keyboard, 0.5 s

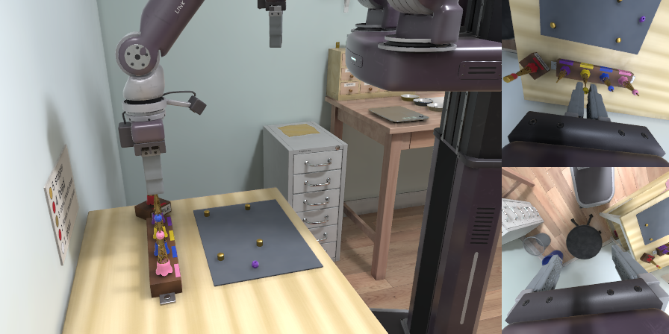R 63 100 1117, 0 100 0, -9 0 -100, 94. L -174 299 668, 1 100 0, 25 0 -97, 12. Base. Camera 431, -1 37 93, 100 2 0

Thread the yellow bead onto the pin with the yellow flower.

L> f5 s1 x2
